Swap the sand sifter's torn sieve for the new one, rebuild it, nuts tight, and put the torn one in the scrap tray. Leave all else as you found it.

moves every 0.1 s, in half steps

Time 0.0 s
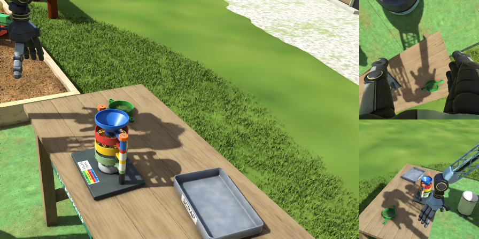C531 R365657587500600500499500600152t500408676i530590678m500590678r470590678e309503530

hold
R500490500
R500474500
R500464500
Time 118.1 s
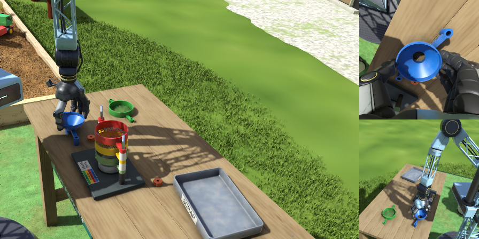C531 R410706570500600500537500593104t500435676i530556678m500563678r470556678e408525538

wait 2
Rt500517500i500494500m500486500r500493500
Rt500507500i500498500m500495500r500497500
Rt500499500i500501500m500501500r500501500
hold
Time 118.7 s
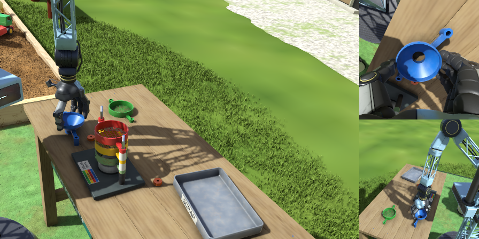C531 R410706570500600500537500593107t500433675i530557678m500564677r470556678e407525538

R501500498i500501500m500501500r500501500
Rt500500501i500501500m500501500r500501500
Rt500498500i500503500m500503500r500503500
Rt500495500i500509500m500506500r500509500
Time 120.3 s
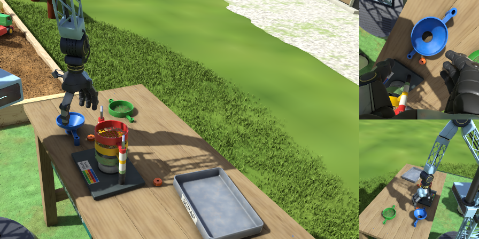C531 R422687557500600500537500593125t500425676i530573678m500573678r470573678e409513516

R559452434e494466427
R559452434e498472418
R560452433e499476413
R560450433e495476415
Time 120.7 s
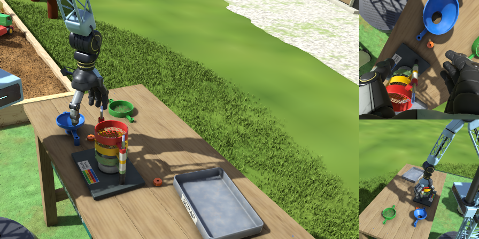C531 R435677543500600500537500593125t500425676i530573678m500573678r470573678e408506498

R560450433
R560450433
R561450431
R561448431
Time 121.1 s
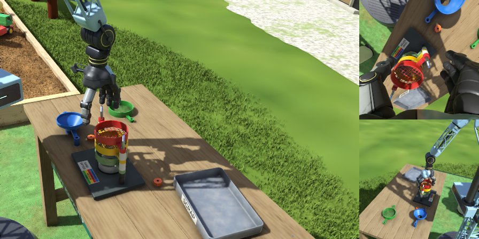C531 R449666528500600500537500593125t500425676i530573678m500573678r470573678e405501481

R561450431
R559452434
R552464444
R533488465
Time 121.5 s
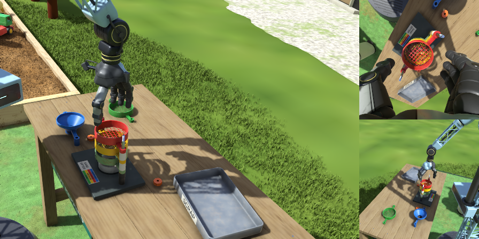C531 R460657515500600500537500593125t500425676i530573678m500573678r470573678e401499470

R515508484
hold
hold
R498500499
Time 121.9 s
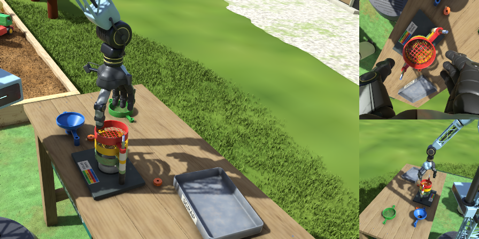C531 R461658514500600500537500593125t500425676i530573678m500573678r470573678e403500469

hold
hold
hold
R500522500
R500546500
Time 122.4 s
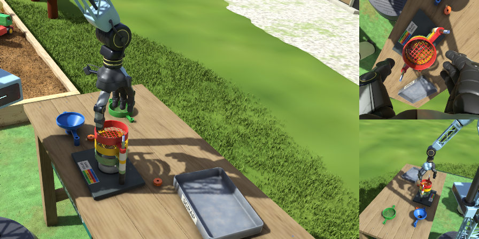C531 R461662514500600500537500593125t500425676i530573678m500573678r470573678e404501469

R500568500500498500500
R500572500t500502500i500498500m500497501r500499500
R498560499t500506500i500495500m500494501r500496500
R498538499t500509500i500492500m500490500r500492500
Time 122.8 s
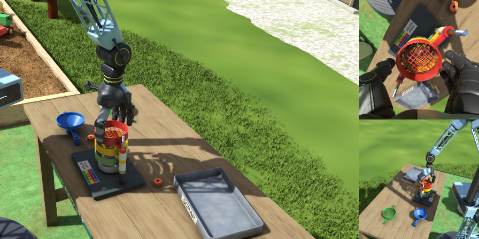C531 R462675514500600500536500593119t500428676i530570678m500570678r470571678e414508472

R498518499t500511500i500490500m500489500r500489500
Ri500489500m500489500r500489500
Rt500495500i500489500m500501500r500489500
Rt500502501i500499500m500495500r500499500
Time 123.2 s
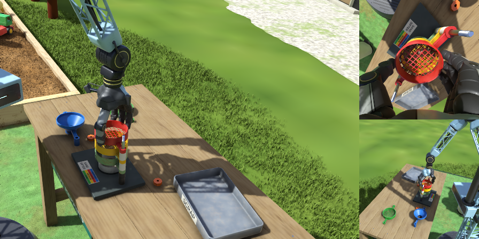C531 R462677514500600500536500593112t500430676i530559678m500566678r470559678e415509473

Rt500511502i500498501m500491501r500499501
Rt500520502i500494501m500488501r500496501
Rt500518501m500488501
Rt500521499i500488499m500482500r500490499
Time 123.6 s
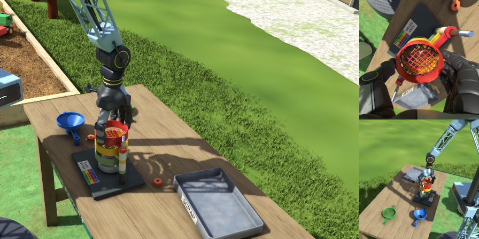C531 R461677514500600500536500593109t500434677i530560679m500566678r470559679e415509473

R500486500m500481500
R500460500
R500428500t500521500i500489500
R498406499
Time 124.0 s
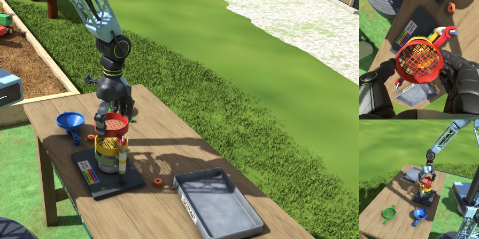C531 R462666514500600500536500593108t500433676i530558678m500565678r470557678e410505471

R508412503
R523440510502498501500
R546486519500494503500
R569532526499490502500
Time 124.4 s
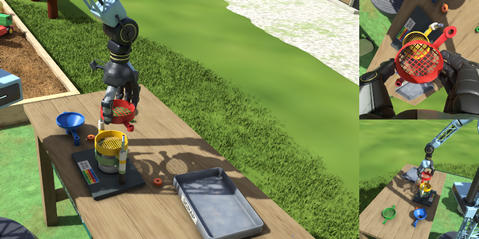C531 R468657516500600500533500594108t500433676i530558678m500564678r470557678e404501469

R581560533500488500500
R584568535500486500500
R585566534501486498500
R585566534500488497500
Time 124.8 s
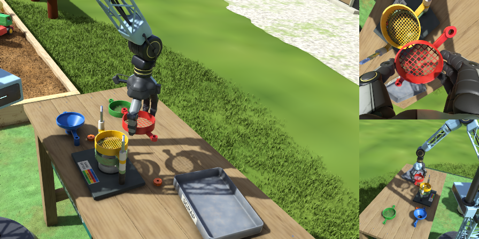C531 R486671524499600500524500597108t500433676i530558678m500564678r470557678e423516472

R585566534500488497500
R584566535501486498500
R585566534501486498500
R585566534500488497500
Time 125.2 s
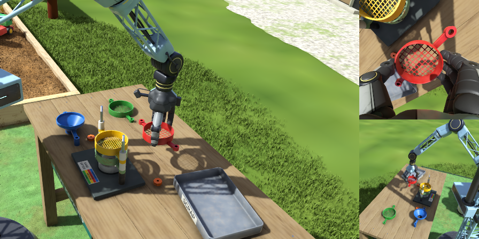C531 R505685531498600500515500599108t500433676i530558678m500564678r470557678e439534476

R585566534500488497500
R584566535501486496500
R585566534501488496500
R587566535501488496500
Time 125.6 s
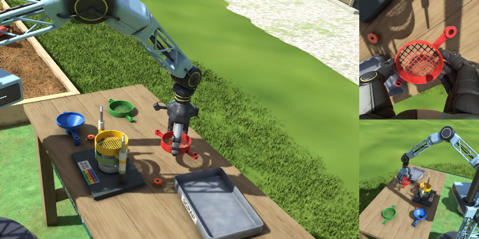C531 R523699539499600500506500600108t500433676i530558678m500564678r470557678e450555482

R577566532500488497500
R560566524501490498500
R540554516
R518538506501498496500
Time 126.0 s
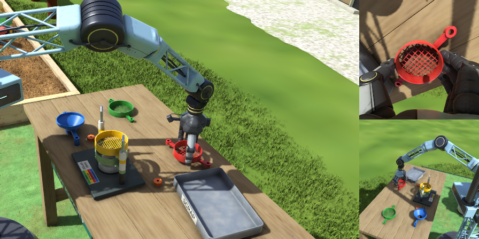C531 R534712543498600500500500600108t500433676i530558678m500564678r470557678e457576488

R503522502
R499514502
R501508498
R501504498
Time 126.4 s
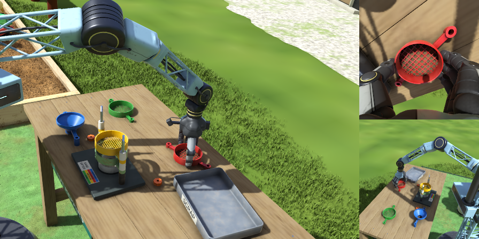C531 R534715543500600500500500600108t500433676i530558678m500564678r470557678e457578489

hold
hold
R498502499
R498502499
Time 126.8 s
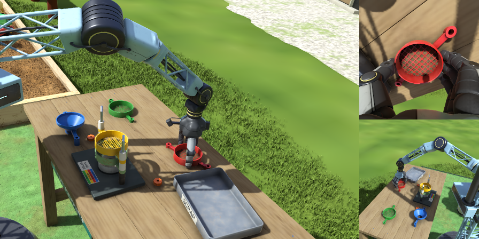C531 R534716543500600500500500600108t500433676i530558678m500564678r470557678e457578489

hold
R500500500
hold
hold
R500502500
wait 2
R498504499t500519500i500494500m500483500r500494500
Rt500512502i500502502m500489502r500501501
Rt500497504i500523501m500500504r500530499
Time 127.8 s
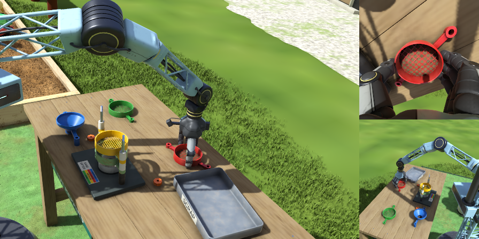C531 R534716543500600500500500600109t500433676i530559678m500565678r470558678e458579489

Rt500484503i500547491m500515503r500554488
R499504502t500477500i500557480m500519501r500553484
Ri500543480m500518499r500535484
Rt500487497i500524485m500511498r500517489
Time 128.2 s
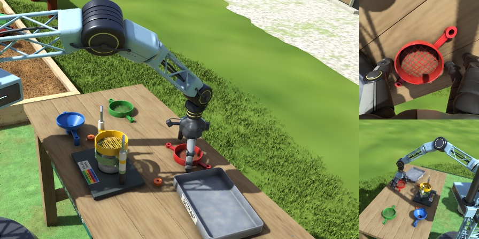C531 R534716543500600500500500600145t500414678i530615665m500583680r470613666e458579489

Rt500492497i500510492m500510497r500510493
Rm500509497r500508494
R500494500t500499499m500502499
R500474500t500505500m500493500
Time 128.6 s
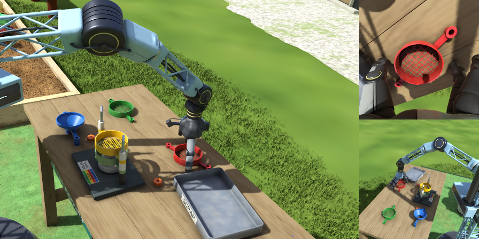C531 R534716543500600500500500600152t500408676i530624657m500592677r470624658e458579489

R498452499t500509500m500488501
R497444498t500511500m500488500
R494448498t500511500m500489500
R488454499t500509500m500489500e491466485
